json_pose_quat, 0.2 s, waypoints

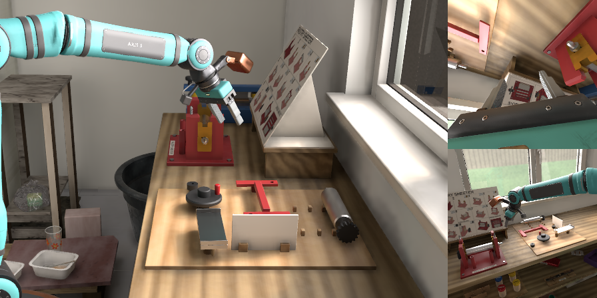R 472 570 965, 36 35 -87, -87 45 -18, 69. Base. Camera 994 -902 1459, -32 88 -35, 94 35 2
{"arm": {"position": [0.472, 0.570, 0.965], "rotation": [0.252, -0.521, 0.814, 0.052], "gripper": 0.069}, "base": [0.000, 0.000, 0.000]}

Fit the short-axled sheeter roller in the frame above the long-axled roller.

{"arm": {"position": [0.529, 0.533, 0.958], "rotation": [0.224, -0.586, 0.779, 0.025]}}
